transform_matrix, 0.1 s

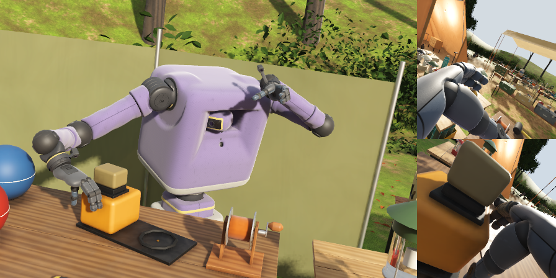R 426 -630 82, 21 17 -96, 93 28 25, 83, tips 17 -11 104, 26 92 107, 7 92 107. L 459 -43 383, 34 -89 -30, -94 -30 -19, 83, tips 17 11 104, 26 -92 107, 7 -92 107. Camera 1522 -1033 617, -78 57 -27, 56 82 12
right matrix: -0.316 0.925 0.210 0.426 0.944 0.283 0.171 -0.630 0.098 0.252 -0.963 0.082; gripper: 0.083; thumb: 0.017 -0.011 0.104; index: 0.026 0.092 0.107; middle: 0.007 0.092 0.107
left matrix: -0.082 -0.936 0.344 0.459 -0.350 -0.296 -0.889 -0.043 0.933 -0.193 -0.303 0.383; gripper: 0.083; thumb: 0.017 0.011 0.104; index: 0.026 -0.092 0.107; middle: 0.007 -0.092 0.107

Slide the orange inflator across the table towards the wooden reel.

right matrix: -0.340 0.918 0.205 0.423 0.935 0.307 0.177 -0.616 0.099 0.252 -0.963 0.082
left matrix: -0.083 -0.935 0.344 0.459 -0.349 -0.296 -0.889 -0.042 0.934 -0.194 -0.301 0.383
